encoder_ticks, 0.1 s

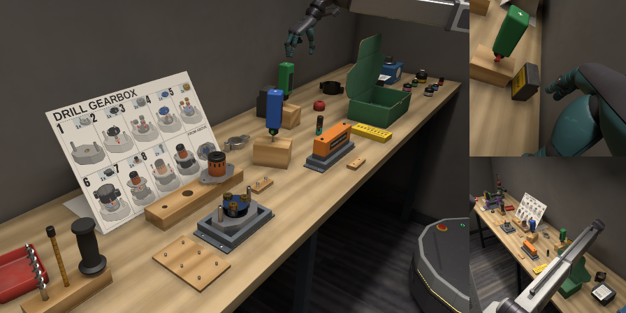R joints 6 96 314 30 -73 -54, 902 13 220, 0 1 -100, 70 71 1, 85, tips 15 -3 122, 24 97 121, 6 98 123, -9 31 78, -18 32 71. Torso joints 693. Base. Camera 670 1515 575, 28 -83 -48, -95 -31 -1
2114,3143,314,2388,1212,1436,85,15,-3,122,24,97,121,6,98,123,-9,31,78,-18,32,71,693,0,0,2048

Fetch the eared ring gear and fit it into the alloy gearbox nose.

2157,3142,301,2401,1194,1397,86,15,-3,122,24,97,121,6,98,123,-9,31,78,-18,33,70,693,0,0,2048
